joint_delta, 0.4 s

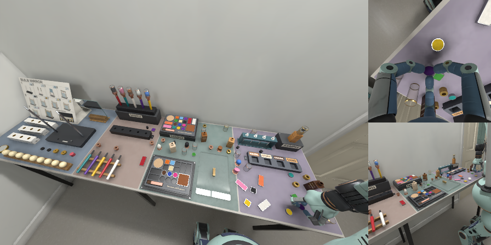R joints 49 29 129 18 19 -85, 227 -288 33, 0 0 -100, 94 33 0, 20, tips 0 -19 132, 15 8 132, -15 9 132. Torso joints 284. Base. Camera 49 224 713, 65 12 -75, 18 -98 0

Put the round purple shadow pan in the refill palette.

R384411565457511658485t500502499i496498498m503498498 B500500500
